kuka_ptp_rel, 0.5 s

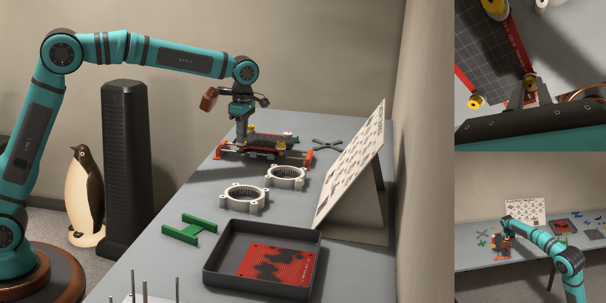R joints 1 18 84 0 77 -143, 836 -19 90, 0 0 -100, -62 -79 0, 24. Base. Camera 358 -1676 687, 23 91 -35, 97 -24 2

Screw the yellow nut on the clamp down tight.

PTP_REL {A1 -0.03, A2 -0.02, A3 0.05, A4 -0.14, A5 -0.08, A6 59.29}
GRIP(18.5)
